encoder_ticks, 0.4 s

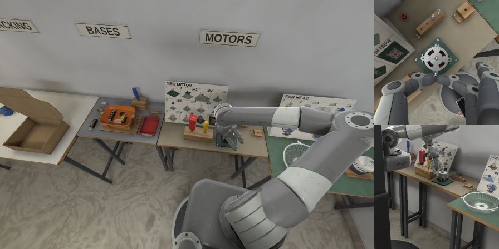R joints 46 73 74 130 103 -92 62, 511 59 125, 26 -19 -95, -60 -80 0, 1, tips 0 -15 158, 30 99 175, 0 10 160, -30 102 174. Torso joints 853. Base. Camera 9 175 910, 54 14 -83, 26 -97 0
2566,2880,2885,3531,3220,1007,2749,1,0,-15,158,30,99,175,0,10,160,-30,102,174,853,0,0,2048

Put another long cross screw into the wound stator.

2548,2882,2867,3522,3215,1004,2756,0,0,-9,155,30,99,175,0,0,154,-30,101,174,853,0,0,2048
